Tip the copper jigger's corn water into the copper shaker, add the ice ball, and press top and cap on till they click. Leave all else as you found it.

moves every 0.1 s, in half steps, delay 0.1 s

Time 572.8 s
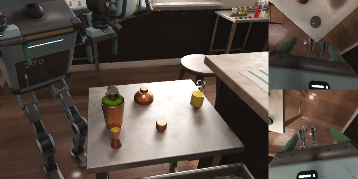C533 R402579398501600501424501435110e330543372 L468593452500600501424500435110e510550515

hold
B500502497
B500506488
B499513476
B499519464
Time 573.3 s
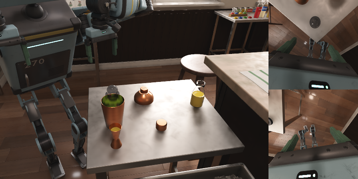C533 R400579398501600501423501437110e329543373 L468593450500600501422500437110e511550514

B500525454
B500529446
B500532440
B500534436
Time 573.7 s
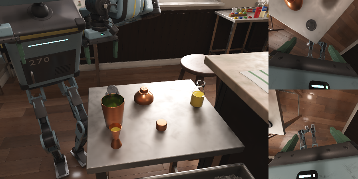C533 R394579403501600501414501449110e320543387 L468593444500600501414500449110e519550502

B500535435
B500534436
B500532439
B500529444
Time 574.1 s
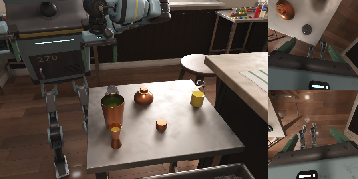C533 R385579411501600500405501469110e309543414 L467593436500600501405500469110e529550478

B500526451
B500521461
B499515472
B499508484
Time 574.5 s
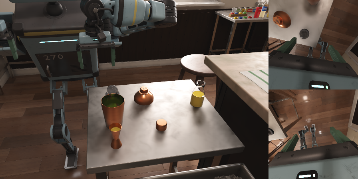C533 R381579416501600500402501480110e306543428 L465593430500600501402500481110e532550465

hold
hold
hold
hold
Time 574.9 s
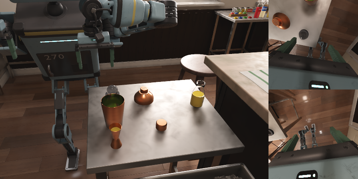C533 R380579416501600500402501481110e305543429 L464593430500600501402500482110e532550464

hold
L512504477506486506494
L524506449511472512486
L535510432516462516500
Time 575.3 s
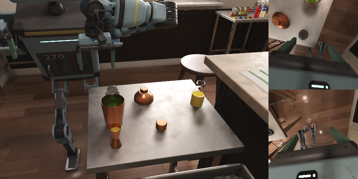C533 R380579417501600500402501481110e305543429 L466593427497600504403498474104e533551464

L539510423518456520490
L540510417519452521500
L540510417518452520492e492520482
L540510417518454520500e484512477
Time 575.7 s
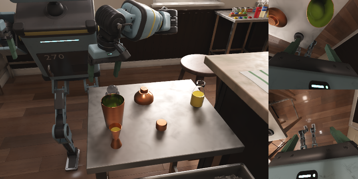C533 R380579417501600500402501481110e305543429 L474595410479597514418491443081e533557461

L539508415518454520492
L538508414518454520500
L536508415518454520494
L534508423514458517500
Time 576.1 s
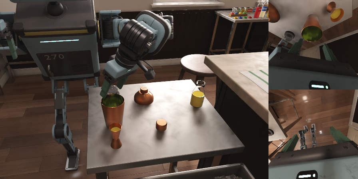C533 R380579417501600500402501481110e305543429 L483597391460590517444491417065e528561455

L530510432513462515500e458510462
L527516438512466514500e451508463
L522532446509472511500
L520548454508476509500
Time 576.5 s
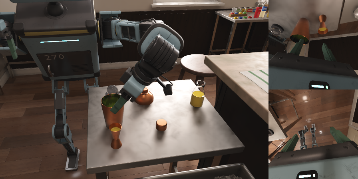C533 R380579417501600500402501481110e306543429 L489600376446583514470496405065e518564446

L516560463507482508500
L510568473506486506500
L506560483504490502500
L506540490
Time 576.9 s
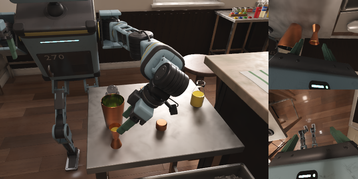C533 R380579416501600500402501481110e306544429 L492614369439579510483500402065e508573439

L503520494500498500500e463512484
L499508498e475508489
Le491502496
hold
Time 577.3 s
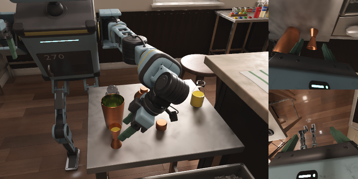C533 R380579417501600500402501481110e305543429 L492618368439579510484500401065e502577436

hold
hold
hold
L493514500500500500495e525512511
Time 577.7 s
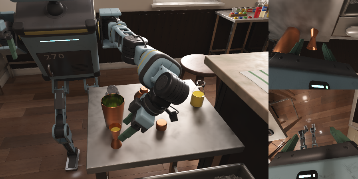C533 R380579417501600500402501481110e305543429 L492618368439579510484500401065e502577436

L485528502e550522522
L481536506500500500490e552528526
L474540508e538526522
L471542505498500501493
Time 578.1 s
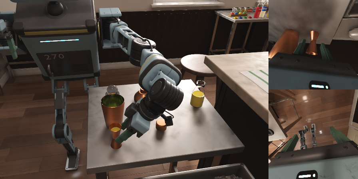C533 R380579417501600500402501481110e305543429 L488625369439579510484500401052e511582440

L472540504
L479528503
L489514501
hold
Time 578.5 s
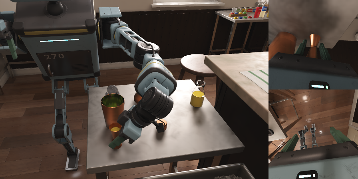C533 R380579417501600500402501481110e305543429 L483631370439579510484500401045e513586442

hold
L500500500500500500460
L500500500500500500460
L500500500500500500460
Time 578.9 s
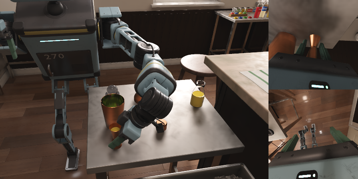C533 R380579417501600500402501481110e305543429 L483631370439579510484499401030e513586442

L500500500500500500470
hold
hold
L500494500
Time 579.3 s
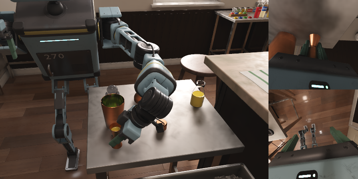C533 R380579417501600500402501481110e305543429 L483631370439579510484499401028e513586442

L501474502
L502448503500500500500
L506426510
L512416516
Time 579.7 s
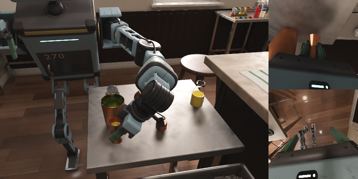C533 R380579417501600500402501481110e305543429 L484624371439579510484500401028e514583442

L513412518
L515414522e521456516
L517416530e527454524
L523430535e533470529
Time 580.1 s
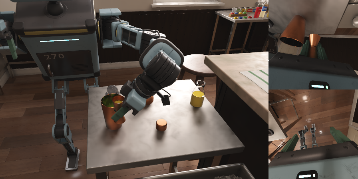C533 R380579416501600500402501481110e305543429 L487603376439579509484500401028e521572447

L528464544e544492537
L529496543e547506542
L522512531
L513512518
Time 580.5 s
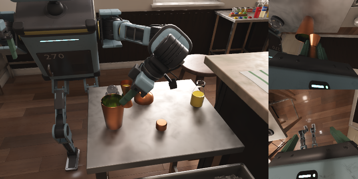C533 R380579417501600500402501481110e305543429 L493599384439579509484499401028e529572453

L504508507
hold
hold
hold
